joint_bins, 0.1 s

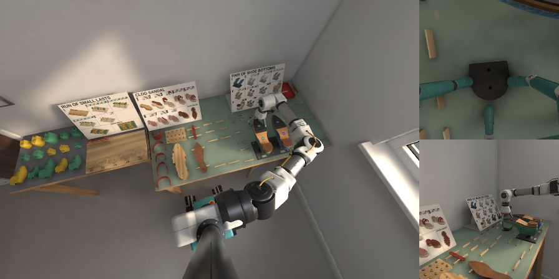R joints 53 68 -59 71 -104 81 37, 519 -538 816, -1 -4 -100, -79 61 -2, 54, tips 0 -35 199, 32 20 199, -24 14 198. Torso joints 379. Base. Camera 53 -29 1881, 39 -11 -91, -29 -96 -1

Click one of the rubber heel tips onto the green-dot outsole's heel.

128 128 128 128 128 128 128 55 128 128 128 128 128 128 128 128 128 128 128 128 128
